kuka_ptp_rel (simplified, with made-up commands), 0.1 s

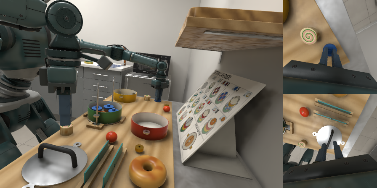R joints 117 60 -116 108 -78 84 14, 435 -298 963, 0 0 -100, 50 -87 0, 23. L joints 86 34 -97 41 94 -81 -38, 615 375 852, 1 2 -100, 71 71 2, 13. Torso joints 352. Base. Camera 650 -600 1127, -14 96 -26, 98 18 11

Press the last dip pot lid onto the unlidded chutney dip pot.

L: GRIP(0.3)
